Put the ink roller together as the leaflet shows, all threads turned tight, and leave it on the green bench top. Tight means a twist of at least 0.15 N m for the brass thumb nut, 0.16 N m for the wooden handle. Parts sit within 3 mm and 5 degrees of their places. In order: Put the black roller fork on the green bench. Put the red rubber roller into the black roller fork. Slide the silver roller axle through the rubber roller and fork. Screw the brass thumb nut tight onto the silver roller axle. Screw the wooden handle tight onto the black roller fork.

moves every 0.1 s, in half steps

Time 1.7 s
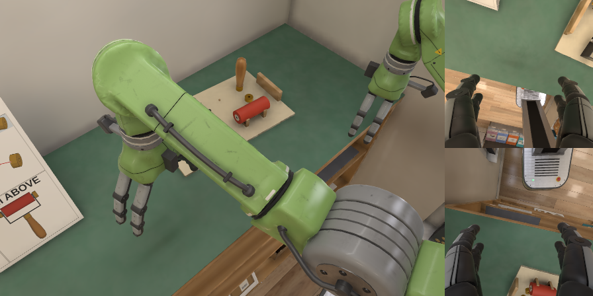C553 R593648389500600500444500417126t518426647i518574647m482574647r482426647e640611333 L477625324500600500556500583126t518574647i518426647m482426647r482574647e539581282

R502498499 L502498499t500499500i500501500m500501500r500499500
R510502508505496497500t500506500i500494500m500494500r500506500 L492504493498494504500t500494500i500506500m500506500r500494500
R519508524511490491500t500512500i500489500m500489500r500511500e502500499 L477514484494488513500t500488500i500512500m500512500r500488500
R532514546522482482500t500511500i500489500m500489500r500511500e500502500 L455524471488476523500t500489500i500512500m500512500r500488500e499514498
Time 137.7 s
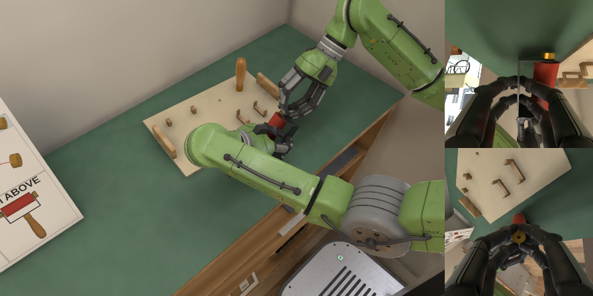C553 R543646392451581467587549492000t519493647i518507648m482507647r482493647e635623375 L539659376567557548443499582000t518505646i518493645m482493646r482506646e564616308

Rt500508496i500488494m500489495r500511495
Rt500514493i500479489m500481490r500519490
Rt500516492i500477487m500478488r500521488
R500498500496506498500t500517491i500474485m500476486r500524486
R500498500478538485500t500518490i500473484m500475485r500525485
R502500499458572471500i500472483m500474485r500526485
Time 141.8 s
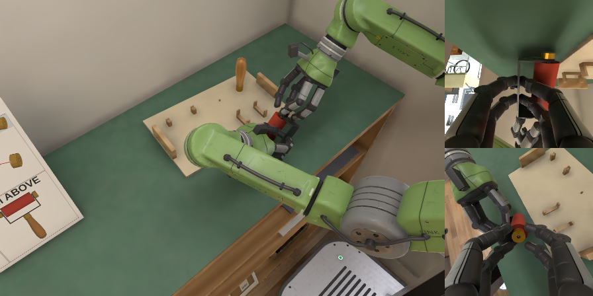C553 R543646392451581468478524594023t519480647i518519647m482519647r482481647e639604372 L539659376567557548442499582000t518505646i518493645m482493646r482506646e564616308

R504500500534444522500
R504502502542430529500
R503502505542428529500
R502502503542430529500
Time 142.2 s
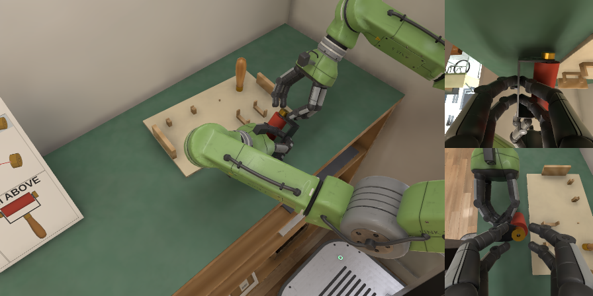C553 R544646393451581468436492577032t519476647i518524647m482524647r482476647e639607373 L539659376567557548442499582000t518505646i518493645m482493646r482506646e564616308

R500500504545428529500
R500502504545428529500
R497500506544428528500
R497498506544428528500
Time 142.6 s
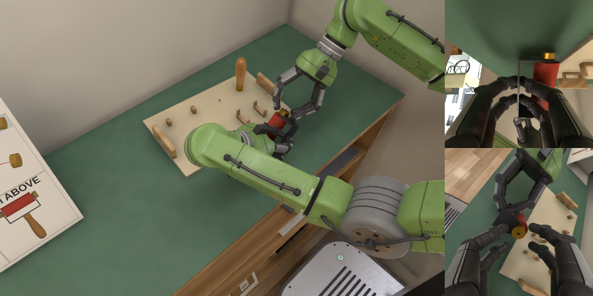C553 R543647394451581468413458527032t519476647i518524647m482524647r482476647e638610374 L539659376567557548442499582000t518505646i518493645m482493646r482506646e564616308

R494496506542428529500
R493494504542430529500
R490494503544430528500
R491494501545428529500
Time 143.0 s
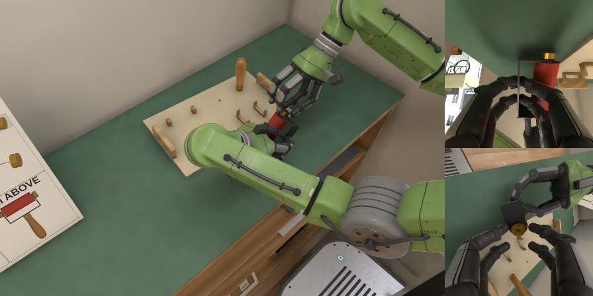C553 R541646396451581468426442466032t519476647i518524647m482524647r482476647e635612375 L539659376567557548442499582000t518505646i518493645m482493646r482506646e564616308

R491492496545428529500e486518508 Le498498501
R492492491542428529500
R494494490540434525500
R499496494526458517500
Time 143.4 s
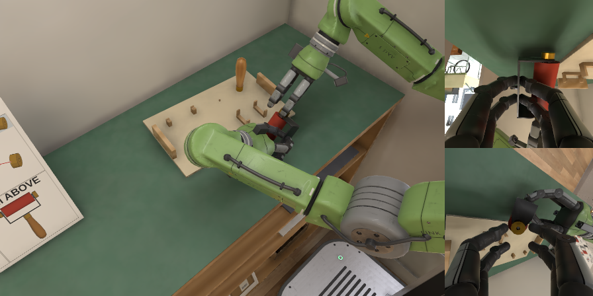C553 R539645394451581467468449420032t519476647i518524647m482524647r482476647e633615376 L539659376567557548442499582000t518505646i518493645m482493646r482506646e564616308

R501498497
hold
hold
R502498499500500500500
hold
Lt500478487
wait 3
Rt500503500i500497500m500497500r500503500
